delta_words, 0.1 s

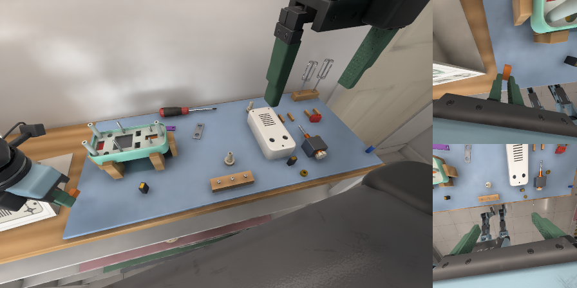R 127 124 194, 0 100 0, 95 0 33, 110. L -330 358 127, 0 100 0, 99 0 -15, 13. Base. Head -19 52. Camera 423, 0 79 62, 100 0 0

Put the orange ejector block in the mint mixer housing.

R right 0 L right 12 up 48 away 14 cw 6 close 3
